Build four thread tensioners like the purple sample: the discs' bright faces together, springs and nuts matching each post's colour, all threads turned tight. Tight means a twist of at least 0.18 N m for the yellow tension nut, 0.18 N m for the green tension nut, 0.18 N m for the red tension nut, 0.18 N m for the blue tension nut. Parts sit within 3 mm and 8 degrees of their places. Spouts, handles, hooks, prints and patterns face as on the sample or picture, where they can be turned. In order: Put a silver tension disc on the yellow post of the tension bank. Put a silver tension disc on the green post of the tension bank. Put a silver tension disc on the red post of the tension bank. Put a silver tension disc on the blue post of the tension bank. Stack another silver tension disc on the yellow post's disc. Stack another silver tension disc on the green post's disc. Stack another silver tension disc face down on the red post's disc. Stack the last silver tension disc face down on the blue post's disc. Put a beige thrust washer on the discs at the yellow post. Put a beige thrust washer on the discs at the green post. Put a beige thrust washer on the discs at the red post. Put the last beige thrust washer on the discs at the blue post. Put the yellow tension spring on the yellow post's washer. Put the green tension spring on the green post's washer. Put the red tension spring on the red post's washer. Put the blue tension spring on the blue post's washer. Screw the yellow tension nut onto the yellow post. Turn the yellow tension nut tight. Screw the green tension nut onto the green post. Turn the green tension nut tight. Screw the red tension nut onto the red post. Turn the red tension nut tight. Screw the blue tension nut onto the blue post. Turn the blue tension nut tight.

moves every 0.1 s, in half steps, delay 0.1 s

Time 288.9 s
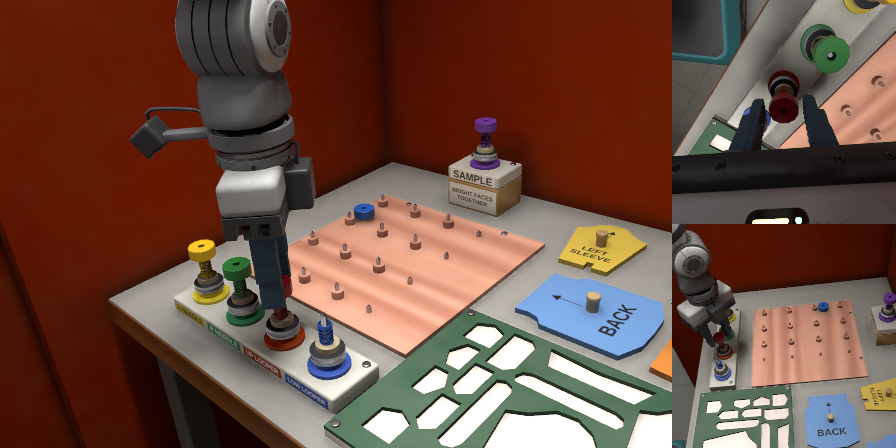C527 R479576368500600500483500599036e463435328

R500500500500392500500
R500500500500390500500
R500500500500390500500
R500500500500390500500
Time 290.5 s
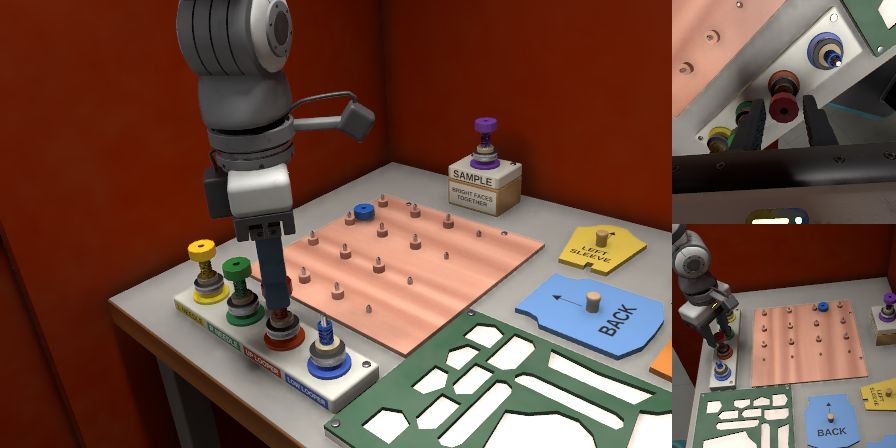C527 R479577368500600499534499406036e463436328

R500498500500398500500
R500498500500436500500
R500500500500478500500
hold
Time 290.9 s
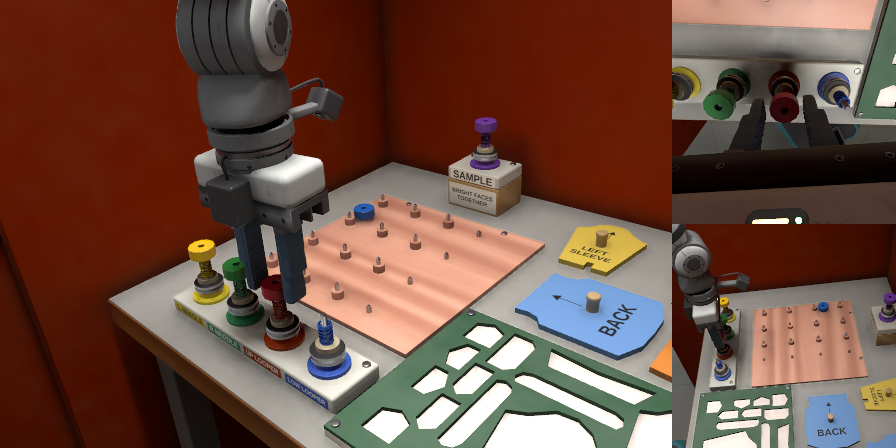C527 R479576368500600499581500441036e463436328

R500500500500500500481
hold
hold
hold
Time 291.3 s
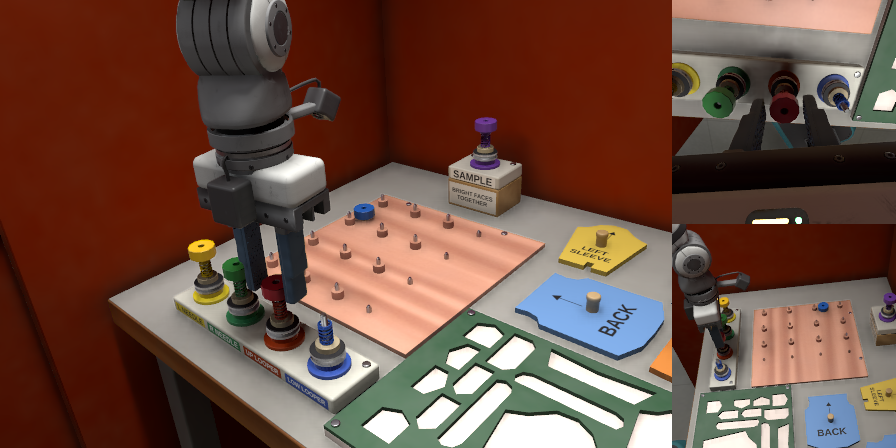C527 R479576368500600499581500441028e463436328

hold
hold
R500500500500508500500
R500500500500546500500
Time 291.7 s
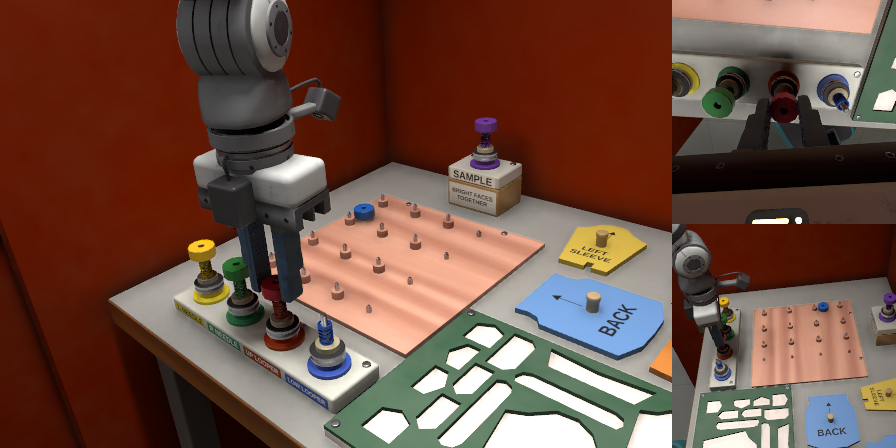C527 R479576368500600499580500441026e463436328

R500500500500588500500
R500500500500606500500
R500500500500610500500
R500500500500610500500
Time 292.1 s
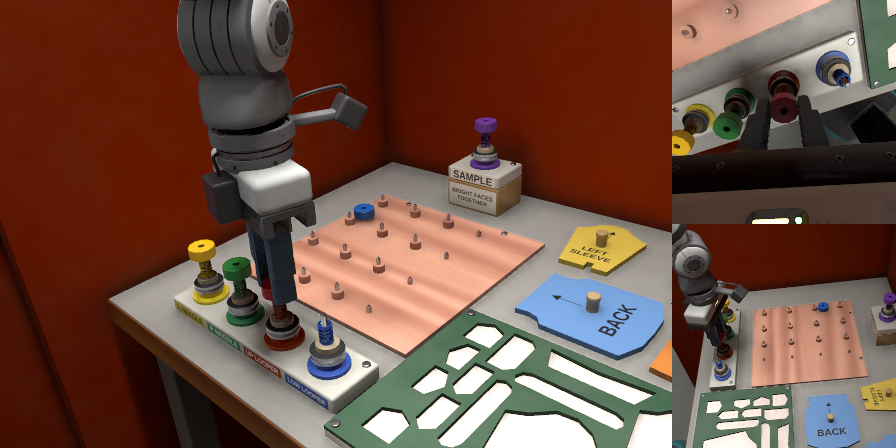C527 R479577368499600499529499404026e463436328

R500500500500610500500
R500500500500610500500
R500500500500610500500
R500500500500610500500
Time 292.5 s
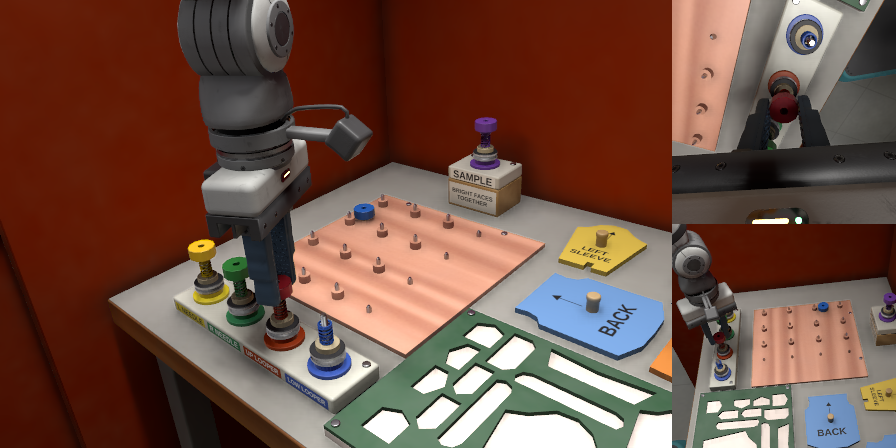C527 R479577368499600499448499414026e463436328

R500500500500608500500
R500500500500608500500
R500500500500610500500
R500500500500610500500
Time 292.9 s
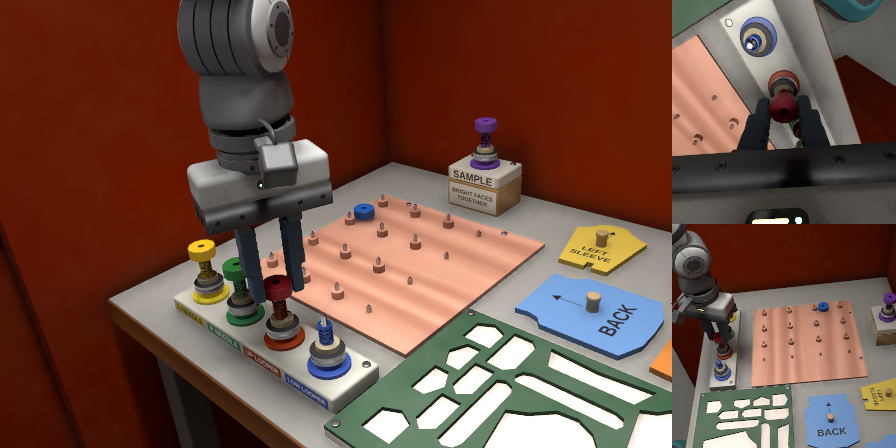C527 R479577368499600500402499480026e463436328

R500500500500610500500
R500500500500610500500
R500500500500610500500
R500500500500610500500
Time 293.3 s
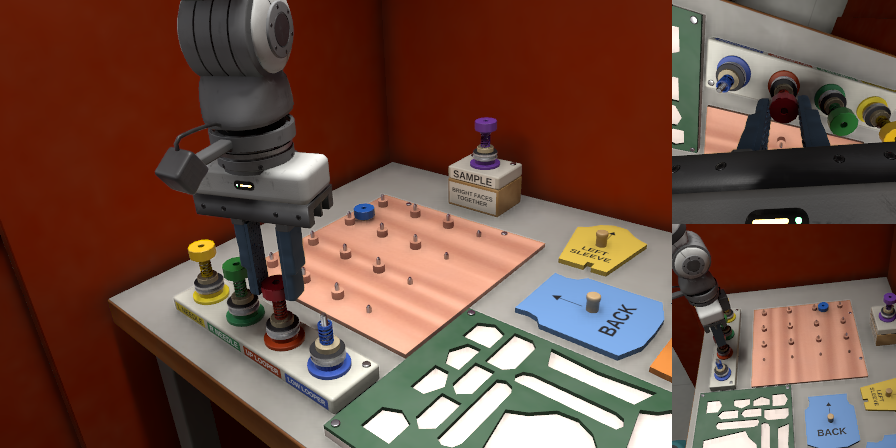C527 R479577368500600500419500559026e463436328

R500500500500610500500
R500500500500610500500
R500500500500610500500
R500500500500610500500
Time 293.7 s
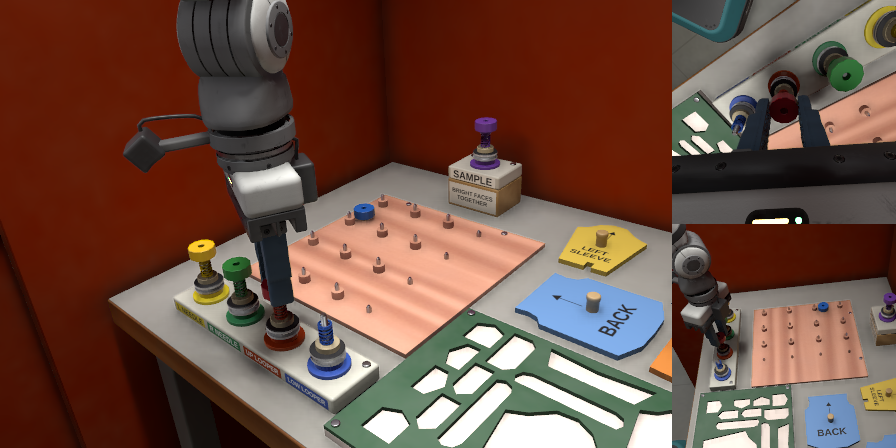C527 R479577368500600500489500599026e463436328

R500500500500610500500
R500500500500610500500
R500500500500608500500
R500500500500608500500
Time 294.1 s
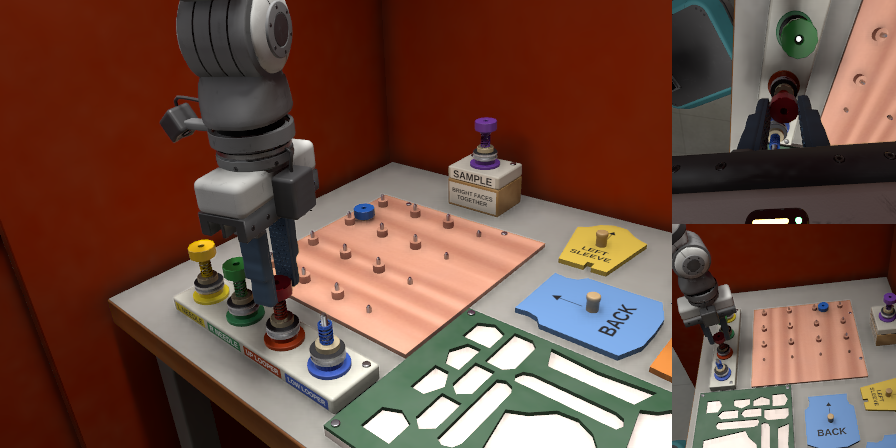C527 R479577368500600499566500575026e463436328

R500500500500610500500
R500500500500610500500
R500500500500602500510
R500500500500564500500
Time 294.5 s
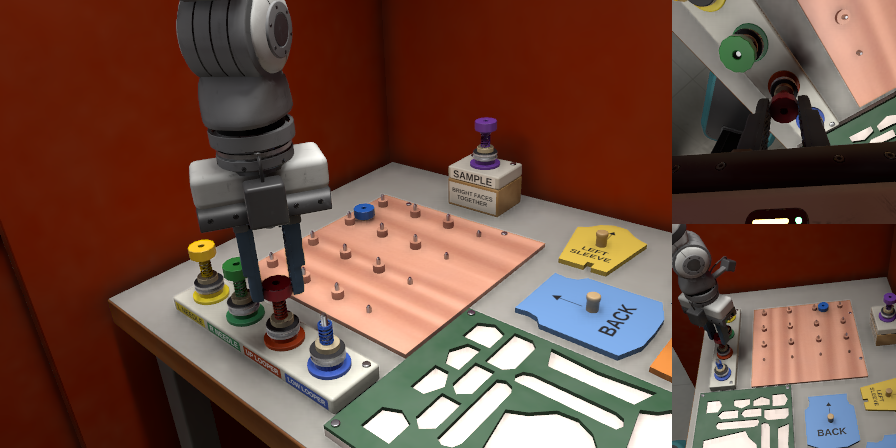C527 R479577368500600499600500503026e463436328

R500500500500524500500
hold
hold
hold
